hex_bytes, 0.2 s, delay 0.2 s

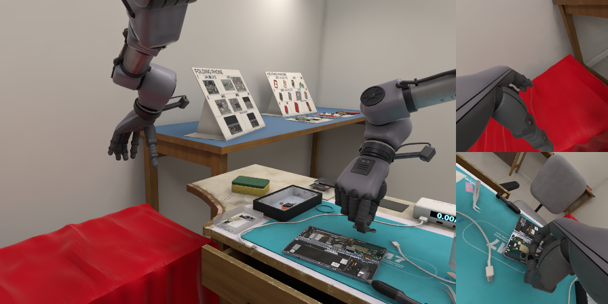R 264 283 568, 0 100 0, -72 0 -70, 2, tips 16 35 108, 22 58 109, 5 45 64, -12 42 58, -28 39 52. L -221 213 806, 0 100 0, 74 0 -67, 96, tips 15 12 123, 26 -105 124, 5 -106 125, -16 -106 122, -40 -102 103. Base. Camera 1077, 0 23 97, 100 -2 0

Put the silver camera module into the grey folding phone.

7FD802805800800800FFF800800800800800800800800800800800800800800800800800800800800800000800800800800800800800800800800800800800800800800800800
